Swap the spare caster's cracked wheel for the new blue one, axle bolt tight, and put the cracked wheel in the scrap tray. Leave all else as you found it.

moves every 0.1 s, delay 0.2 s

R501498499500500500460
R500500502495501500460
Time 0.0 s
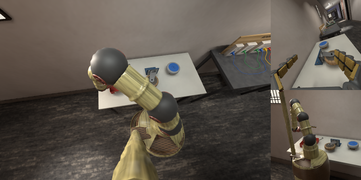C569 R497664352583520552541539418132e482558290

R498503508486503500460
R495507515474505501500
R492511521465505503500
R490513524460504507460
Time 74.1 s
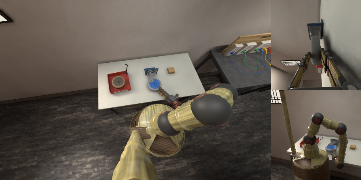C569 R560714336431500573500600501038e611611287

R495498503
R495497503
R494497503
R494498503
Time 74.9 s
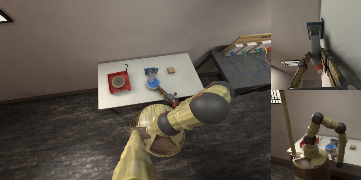C569 R557715339431499573500600501038e608611291

R495498503
R495498503
R495498503
R495497504
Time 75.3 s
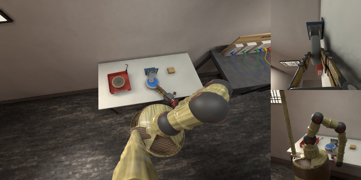C569 R555714341431499573500600501038e607611293

R495497504
R495498504
R495498503
R496498503
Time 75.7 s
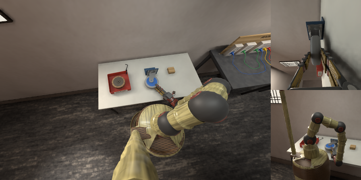C569 R553714343431500572500600500038e605610295

R496498502
hold
hold
hold
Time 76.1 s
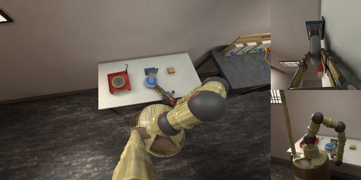C569 R552715344431499573500600501038e604611297

R499498499500500500511
hold
hold
hold
hold
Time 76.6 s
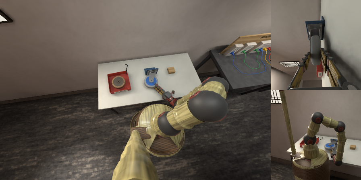C569 R552714344431500573500600500038e604610297

hold
hold
hold
hold
hold
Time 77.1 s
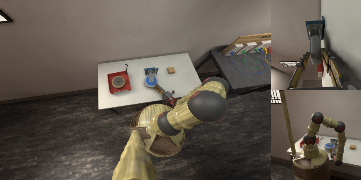C569 R552714344431499573500600501049e604611297

R502499496
R507499491
R514498483
R521496477499500499500
R522485476497500497500
R517467481494500494500
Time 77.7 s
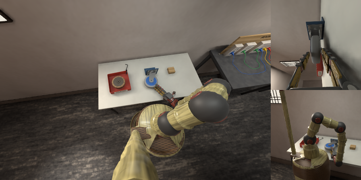C569 R555714341431499573500600501049e607611293

R509452489492500493500
R500446497489501494500
R494446503487503496500
R481454513484509503500
